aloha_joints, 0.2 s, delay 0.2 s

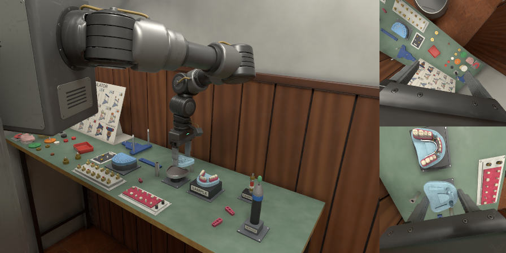R joints 78 43 -106 104 -68 -14 78, 458 -310 109, -1 0 -100, -94 33 1, 70. L joints 128 29 -128 92 -72 32 147, 561 293 428, 0 0 -100, 0 100 0, 110. Torso joints 920. Base. Camera -481 -556 587, 92 21 -34, 23 -97 2
[2.226, 0.504, -2.228, 1.607, -1.248, 0.552, 2.574, 1.00, 1.358, 0.759, -1.854, 1.808, -1.189, -0.241, 1.364, 0.64, 0.920, 0.000, 0.000, 0.000]

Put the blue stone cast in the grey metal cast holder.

[2.226, 0.506, -2.228, 1.608, -1.248, 0.552, 2.574, 1.00, 1.288, 0.680, -1.856, 1.708, -1.134, -0.276, 1.400, 0.55, 0.920, 0.000, 0.000, 0.000]
